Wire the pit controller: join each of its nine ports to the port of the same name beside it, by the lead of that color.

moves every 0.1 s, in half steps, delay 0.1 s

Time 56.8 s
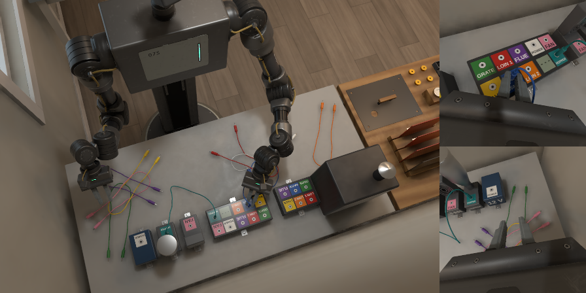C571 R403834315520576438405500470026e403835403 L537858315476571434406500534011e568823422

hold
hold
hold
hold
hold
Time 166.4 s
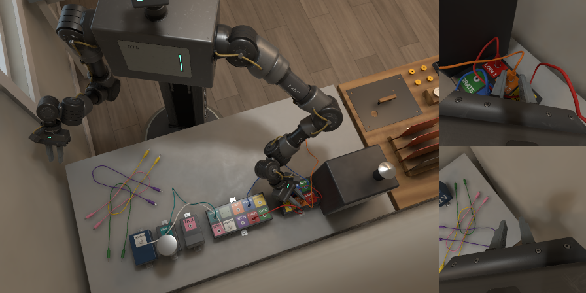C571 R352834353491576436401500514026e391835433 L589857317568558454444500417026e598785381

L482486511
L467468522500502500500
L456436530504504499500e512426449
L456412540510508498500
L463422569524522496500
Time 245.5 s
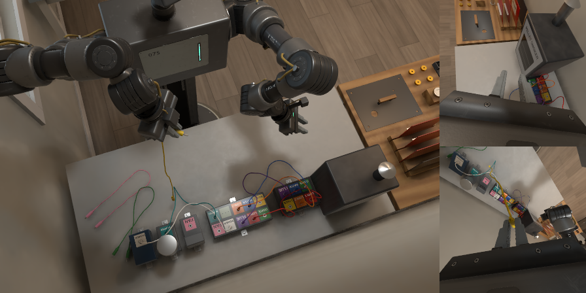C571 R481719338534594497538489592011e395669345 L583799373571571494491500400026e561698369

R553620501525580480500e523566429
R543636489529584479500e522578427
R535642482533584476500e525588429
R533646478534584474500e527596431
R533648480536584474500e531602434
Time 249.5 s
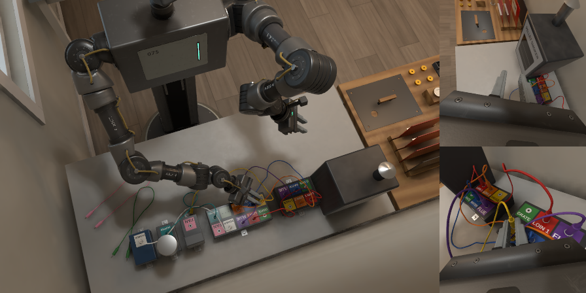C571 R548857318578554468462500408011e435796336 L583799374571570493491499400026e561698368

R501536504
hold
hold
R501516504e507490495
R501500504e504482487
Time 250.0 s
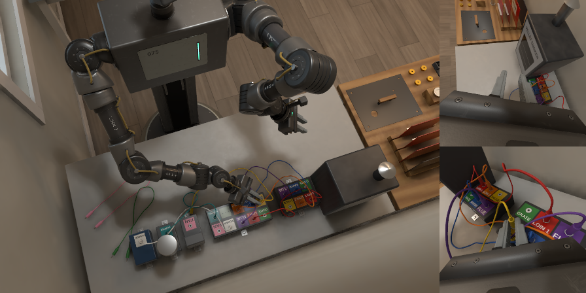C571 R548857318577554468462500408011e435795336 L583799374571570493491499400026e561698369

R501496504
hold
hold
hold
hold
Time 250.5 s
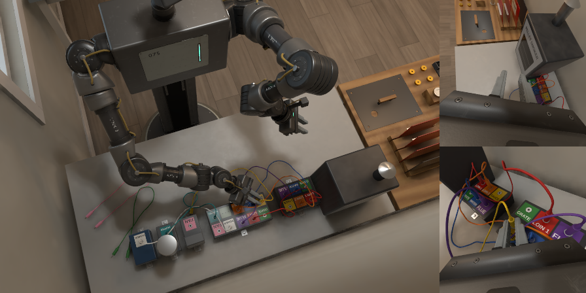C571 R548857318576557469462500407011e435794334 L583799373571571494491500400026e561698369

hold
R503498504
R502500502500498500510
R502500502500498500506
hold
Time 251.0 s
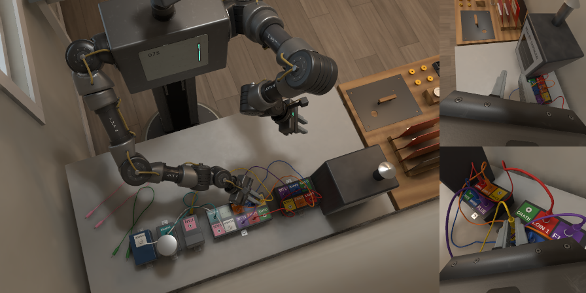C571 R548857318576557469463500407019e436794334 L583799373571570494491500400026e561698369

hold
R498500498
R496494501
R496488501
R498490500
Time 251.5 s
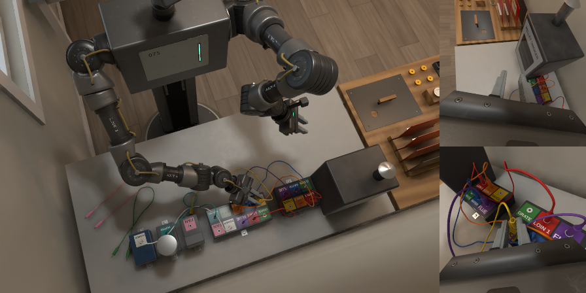C571 R548856318576557469463500407017e435793334 L583799373571571494491500400026e561698369

hold
hold
R500498500500500498483
R500498500
hold
hold
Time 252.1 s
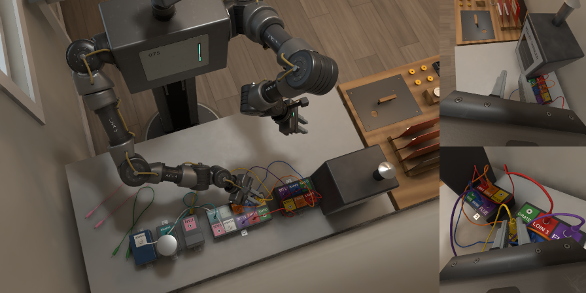C571 R548855318576557469463500407017e434793334 L583799373571571494491500400026e561698369

hold
hold
hold
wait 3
R500496502
R500488502
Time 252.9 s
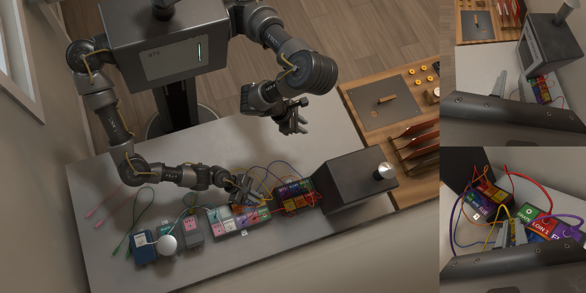C571 R548855318576557469463500407011e434793334 L583799373571571494491500400026e561698369

R500482502
R500474502
R500474502500500498500
R502482502
R506502497
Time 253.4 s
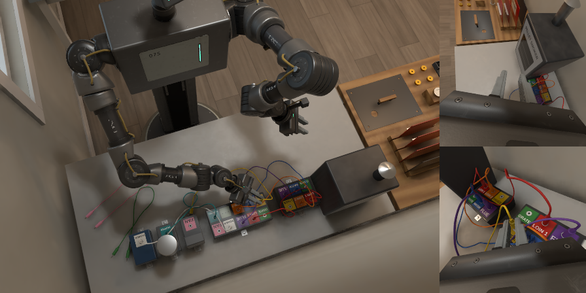C571 R548851318576557470463500407011e434791332 L583799373571571494491500400026e561698369

R515506493
R514504500
R504502512
R493500517
R486500514
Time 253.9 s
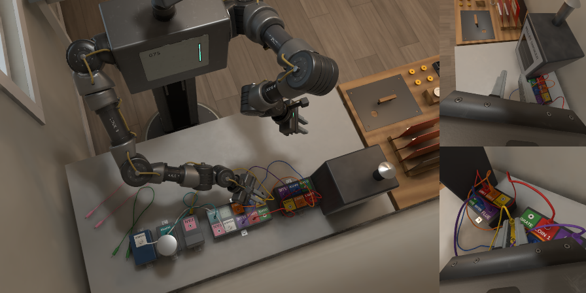C571 R550852319576557470463500407011e436792333 L584799373571571494491500400026e561698369

R483500507
R484500501
R485500494e487494492
R488500490e490492491
R491500485
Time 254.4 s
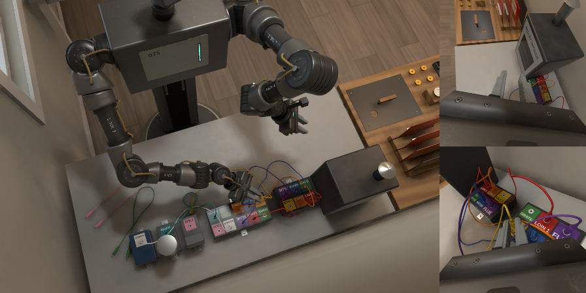C571 R547852320576557470463500407011e433792332 L583799373571571494491500400026e561698369

R497500484
R506498485
R510500486
R515500491
R516500497
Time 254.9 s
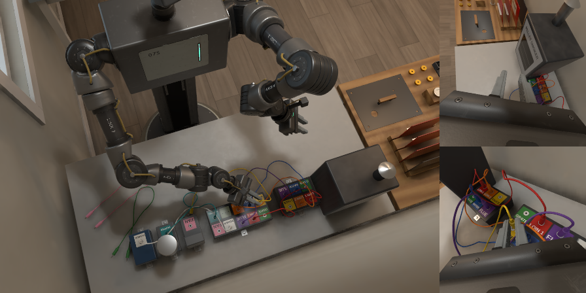C571 R547852317576557470463500407011e433791332 L583799373571571494491500400026e561698369

R517498507
R512500510
R500500512
R488500510
R487498506
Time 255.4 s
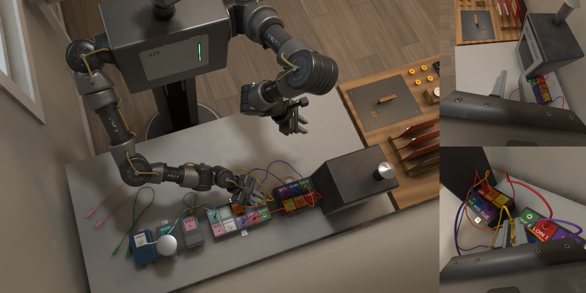C571 R549852318576557470463500407011e435792333 L583799373571571494491500400026e561698369

R492500501
hold
R500500500
hold
hold
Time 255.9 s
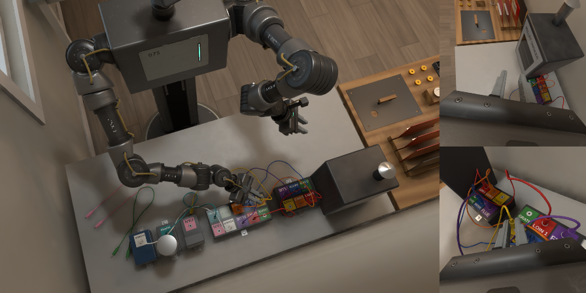C571 R548852318576557470463500407011e434792333 L583799373571571494491500400026e561698369

hold
R498500498
hold
R500500498
hold
hold
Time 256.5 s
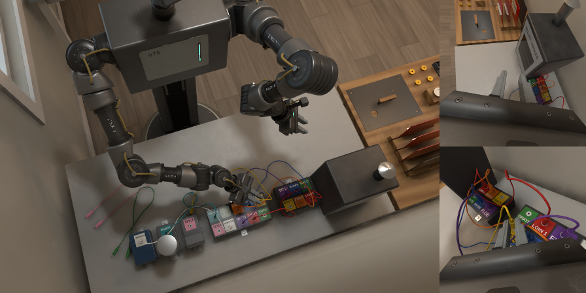C571 R548852318576557470463500407011e434792333 L583799373571571494491500400026e561698369

hold
R506496497
R510496496
R510500496
R504508499
R500512500
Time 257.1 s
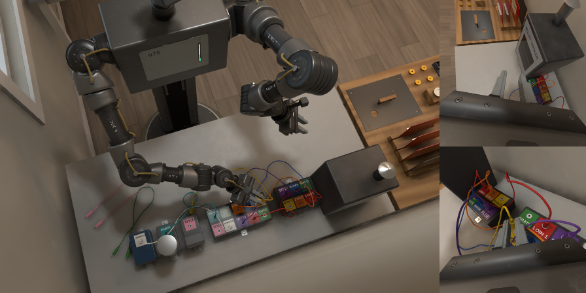C571 R550852317576557469463500407011e435792333 L583799373571571494491500400026e561698369

R498512500
R498514500
hold
hold
R498504500e503492495
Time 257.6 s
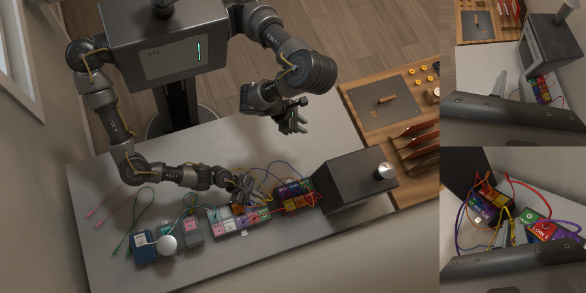C571 R549852317577556469463500407011e435792334 L583799373571570494491500400026e561698369

R498496500
R498494500
R496494503
R496502503
R498508500
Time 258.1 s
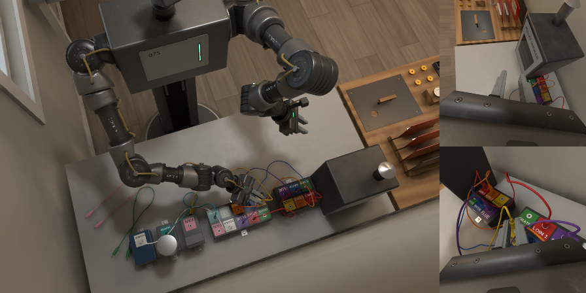C571 R549851318576557470463500407011e435791333 L583799373571571494491500400026e561698369

R500512500
R500512500
hold
R498514500
hold
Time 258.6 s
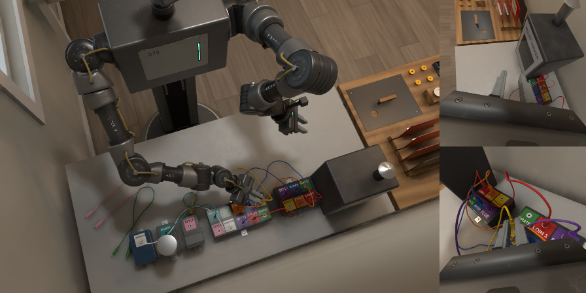C571 R549852318577556469463500407011e435792333 L583799373571570494491500400026e561698369

hold
R500504500
R500496500
R504494499
R508494497
R506502497
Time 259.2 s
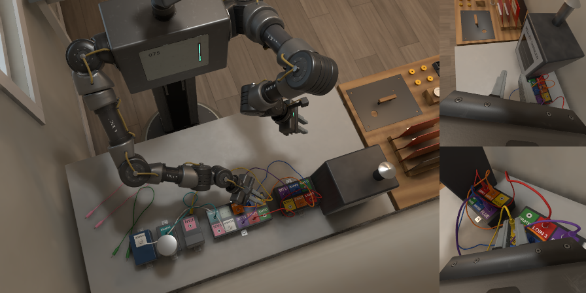C571 R550852317576557470463500407011e436791333 L583799373571571494491500400026e561698369

R502508500
R500512502
R500512500
hold
R500514500
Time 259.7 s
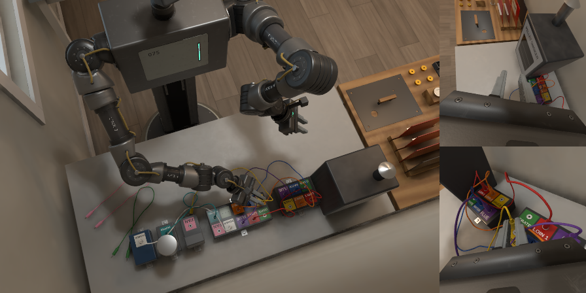C571 R550852317577556469463500407011e436792334 L583799373571570494491500400026e561698369

hold
hold
R500504500
R500496500
R496494503
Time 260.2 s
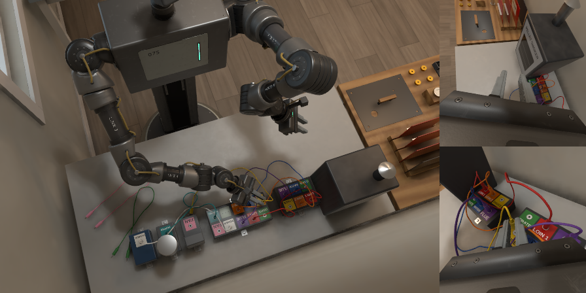C571 R550852317576557469463500407011e436792334 L583799373571570494491500400026e561698369

R493494505e495492493
R493502505
R496508501
R500512500
R500512500
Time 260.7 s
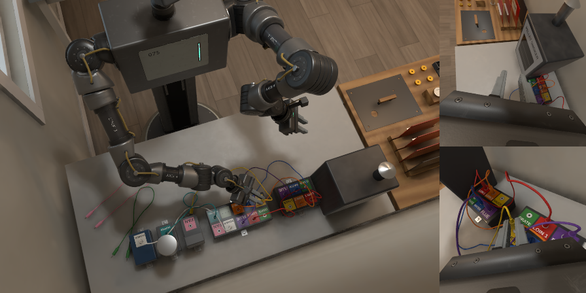C571 R549852318576557469463500407011e435791333 L583799373571570494491500400026e561698369

hold
hold
hold
R500504500
R500496500
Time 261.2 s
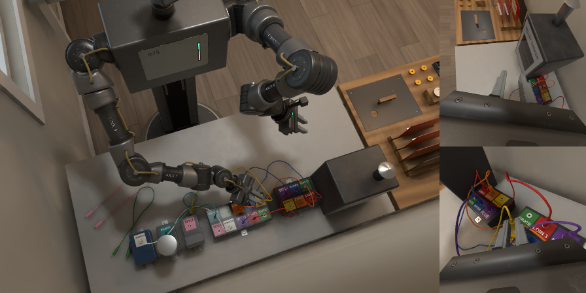C571 R549852318577556469463500407011e435792333 L583799373571570494491500400026e561698368

R502494502
R505494503
R503502504
R500508502
R500512500
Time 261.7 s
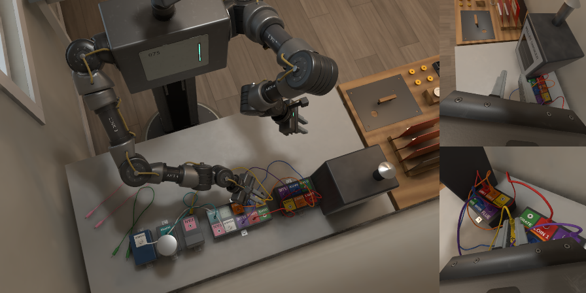C571 R550852318576557469463500407011e436792333 L583799373571571494491500400026e561698369

R500512500
hold
hold
hold
R500504500
R500496500
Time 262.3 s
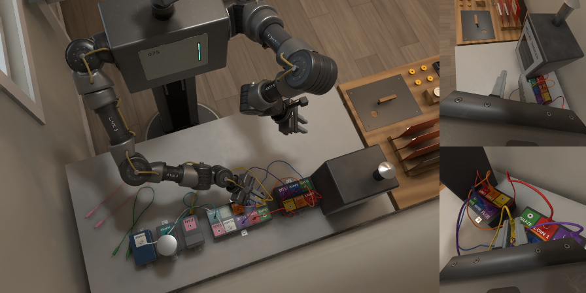C571 R550852318577556469463500407011e436792334 L583799373571570494491500400026e561698368

R497494496
R496494490
R495502493
R497508496
R500512500
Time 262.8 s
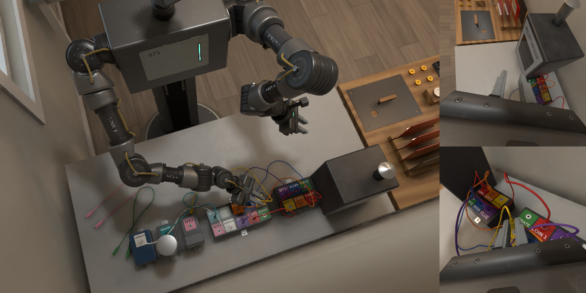C571 R549852317576557470463500407011e435792333 L583799373571571494491500400026e561698369

R500512500
hold
R500512500
hold
hold
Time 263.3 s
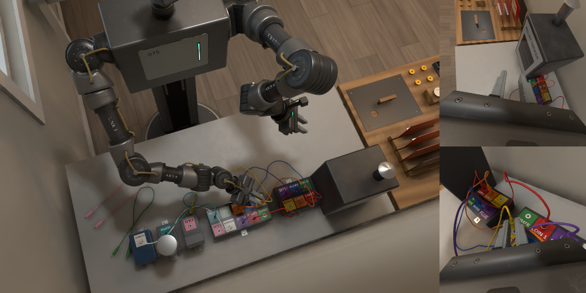C571 R549852317577556469463500407011e435792334 L583799373571570494491500400026e561698368

R500504500e503494495
R498494500e501490492
R495492505e497492492
R491494510e491498495
R493504509
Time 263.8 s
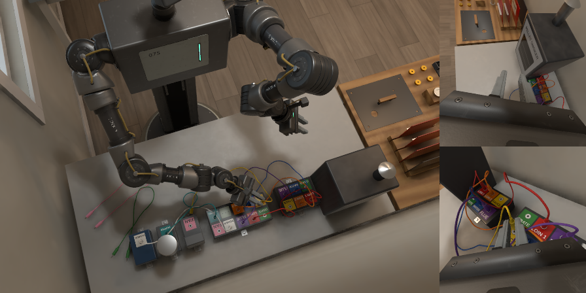C571 R549851317576557470463500407011e434791332 L584799373571571494491500400026e561698369

R497508505
R500512500
R500512500
R500512502
hold
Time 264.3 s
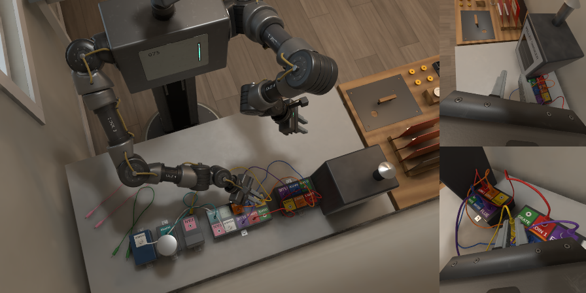C571 R548852318577556469463500407011e434792333 L583799373571570494491500400026e561698369

hold
hold
R500502500
R502494500
R510492496502500502500
R519494495
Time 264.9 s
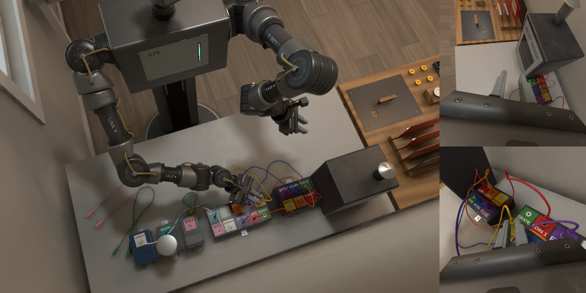C571 R548852318576557469463500407011e435791333 L583799373571571494491500400026e561698369

R515502495
R508508497
R502512498
R500512500
R498512500
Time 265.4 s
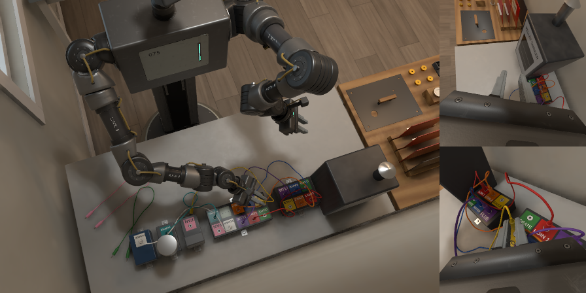C571 R551852317576557470463500407011e437792334 L583799373571571494491500400026e561698369

hold
hold
R503504493
R506498489
R504496489
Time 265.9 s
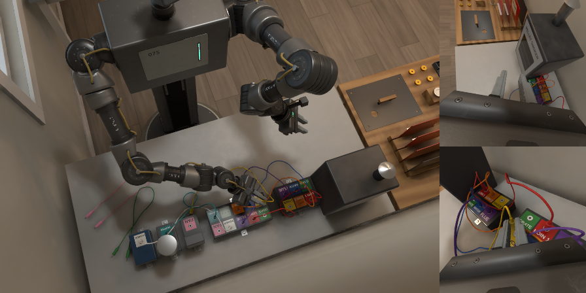C571 R551852316576557470463500407011e438791334 L583799373571570494491500400026e561698369

R499496496
R489498508
R482498515e485498492
R486498514
hold
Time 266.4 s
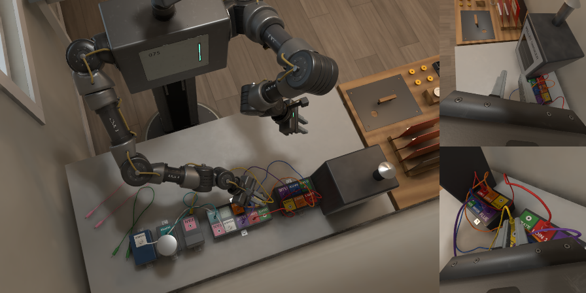C571 R550852317576557470463500407011e436791333 L583799373571571494491500400026e561698369

hold
hold
hold
hold
R500502502
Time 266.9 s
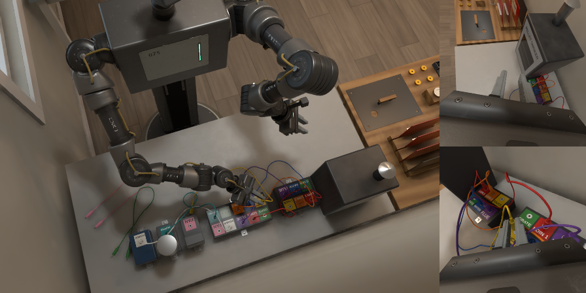C571 R549852317576557470463500407011e436791333 L583799373571571494491500400026e561698369

R500506502
R500508500
R500510500
R500510500
hold
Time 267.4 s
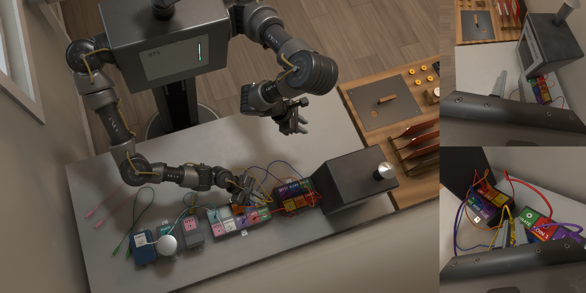C571 R550853317576557469463500407011e436792334 L583799373571571494491500400026e561698369

R498508502
hold
hold
hold
R492506503500500502507
R487504506
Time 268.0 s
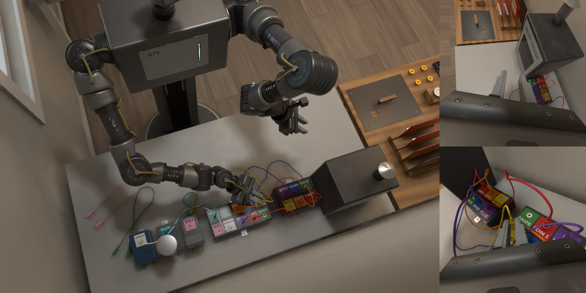C571 R550853317577556469463500407011e436792334 L583799373571570494491500400026e561698368

R487504504
R490504504
hold
hold
hold
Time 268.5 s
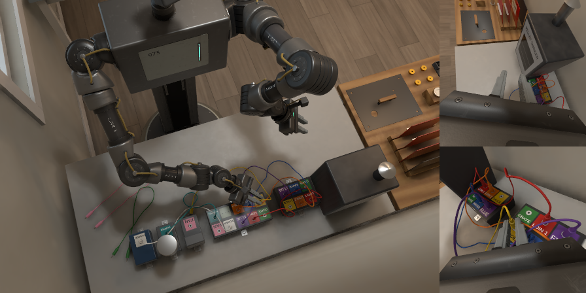C571 R548853318576557469463500407011e434792333 L583799373571571494491500400026e561698369

hold
hold
R500502500502500502490
R502502498
hold
hold
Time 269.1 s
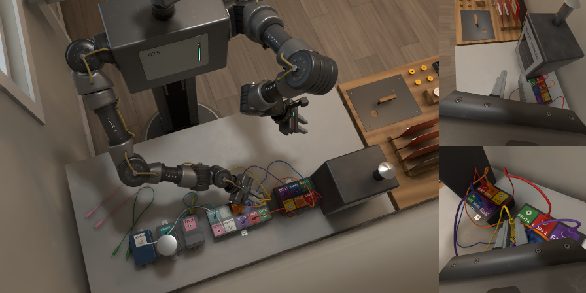C571 R548853318576558470463501407011e434792333 L583799373571571494491500400026e561698369

R502502500
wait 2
R502510500
R502518500
R500526500
R500526500500500500500
R500530500
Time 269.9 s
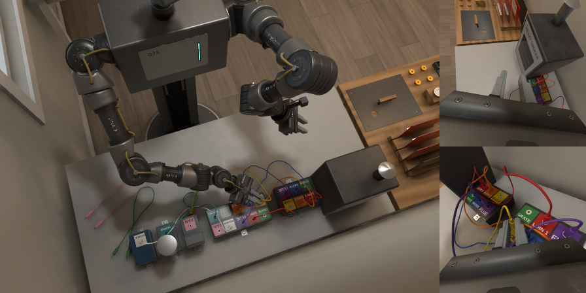C571 R548855318577556469462500407011e435794334 L583799373571570494491500400026e561698368

R500532500
hold
hold
hold
R500510500
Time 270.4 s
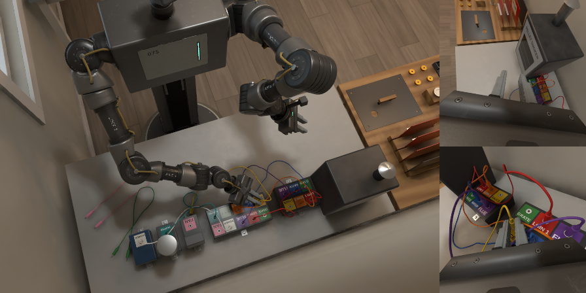C571 R548856318577555469462500407011e435795335 L583799374571570493491499400026e561698368

R500498500
R500496500e502486489
hold
hold
hold
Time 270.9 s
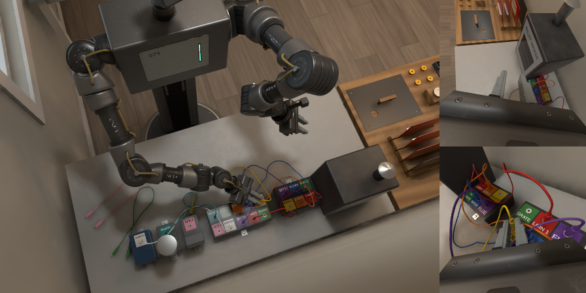C571 R548856318576557470463500407011e435793334 L583799373571571494491500400026e561698369

hold
R500508500
R500518500
R500526500
R500532500
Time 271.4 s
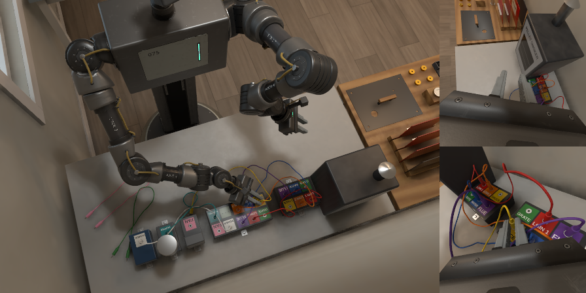C571 R548856318577556469462500407011e435794335 L583799374571570493491499400026e561698369

hold
hold
R500514500
R500500500
R500496500
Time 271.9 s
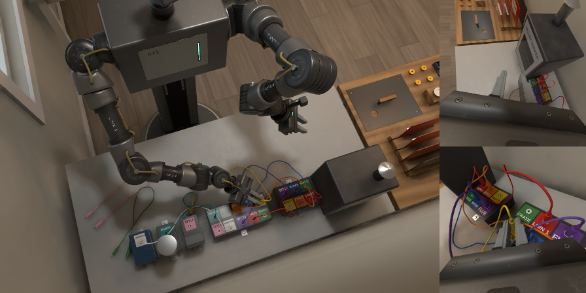C571 R548856318577556469462500407011e435794334 L583799373571570494491500400026e561698369

hold
hold
R500498500500500500510
R502500500500500500515
hold
